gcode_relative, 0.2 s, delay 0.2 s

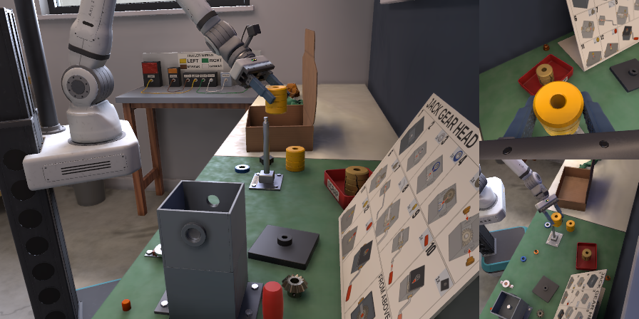R 491 -339 234, 39 -70 -60, -87 -49 0, 53. Camera 67 -1211 421, 32 88 -34, 93 -36 -4

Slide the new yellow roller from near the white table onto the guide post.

G91 G1 X-1.3 Y0.4 Z-0.1 A0.0 B0.0 C0.0 S43.2
